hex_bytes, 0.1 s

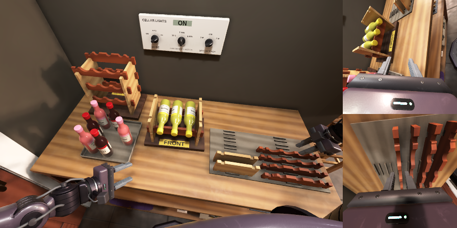R 577 643 332, -34 94 5, -16 0 -99, 27. L -163 602 214, 63 54 55, -1 72 -69, 47. Base. Head -12 50. Camera 725, 0 77 64, 100 0 0

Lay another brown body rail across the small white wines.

81B7FE84D800800800C01800800800800800800917800800800800800
